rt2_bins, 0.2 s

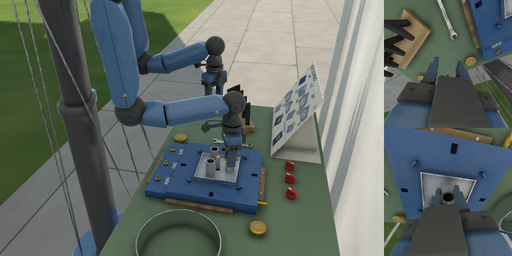R 411 -215 91, 0 0 -100, 0 -100 0, 31. L 401 80 182, 0 0 -100, -86 -51 0, 44. Base. Camera 193 -1091 768, 8 85 -52, 99 -11 -1

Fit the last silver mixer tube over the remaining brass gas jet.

0 128 128 128 128 128 128 137 128 128 128 128 128 128 135 128 128 128
